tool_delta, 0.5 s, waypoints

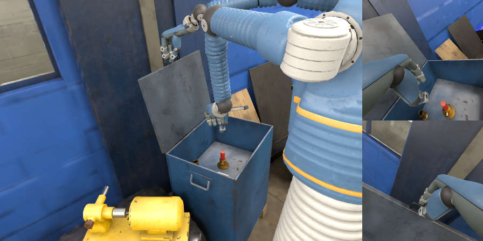R -112 389 1433, -25 97 5, -79 -23 57, 2, tips 26 60 198, 37 87 200, 7 88 197, -21 89 192. L 149 788 1276, 1 98 22, 21 21 -95, 42, tips 26 -41 198, 37 -109 200, 7 -109 199, -22 -110 194. Camera 1702, -5 49 87, 99 11 0

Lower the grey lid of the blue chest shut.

R501500494499500500498t505535486i499480491m500496498r499500500 L434562410502494480499t499500500i500499499m500501500r500500500
